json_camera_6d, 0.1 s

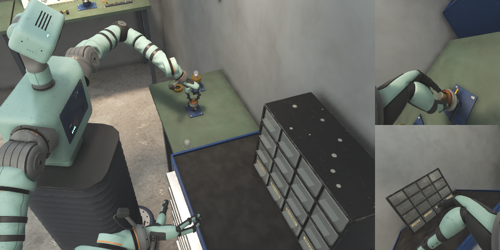R -15 229 848, 46 -49 74, 89 29 -37, 81, tips 13 -10 103, 18 89 104, 3 90 105. L 29 -128 1506, 4 70 71, -100 5 0, 11, tips 13 -23 105, 13 -56 106, 6 -37 62. Base. Camera 1069, -4 -70 -71
{"right": {"position": [-0.015, 0.229, 0.848], "rotation": [0.031, -0.820, -0.571, 0.885, 0.288, -0.365], "gripper": 0.081, "thumb": [0.013, -0.010, 0.103], "index": [0.018, 0.089, 0.104], "middle": [0.003, 0.090, 0.105]}, "left": {"position": [0.029, -0.128, 1.506], "rotation": [0.040, 0.711, -0.702, -0.999, 0.053, -0.003], "gripper": 0.011, "thumb": [0.013, -0.023, 0.105], "index": [0.013, -0.056, 0.106], "middle": [0.006, -0.037, 0.062]}, "base": [0.000, 0.000, 0.000]}

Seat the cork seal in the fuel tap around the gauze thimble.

{"right": {"position": [-0.015, 0.229, 0.848], "rotation": [0.030, -0.820, -0.571, 0.885, 0.287, -0.366], "gripper": 0.081, "thumb": [0.013, -0.010, 0.103], "index": [0.018, 0.089, 0.104], "middle": [0.003, 0.090, 0.105]}, "left": {"position": [0.028, -0.126, 1.508], "rotation": [0.040, 0.711, -0.702, -0.999, 0.053, -0.003], "gripper": 0.009, "thumb": [0.013, -0.024, 0.105], "index": [0.013, -0.054, 0.106], "middle": [0.006, -0.037, 0.062]}, "base": [0.000, 0.000, 0.000]}
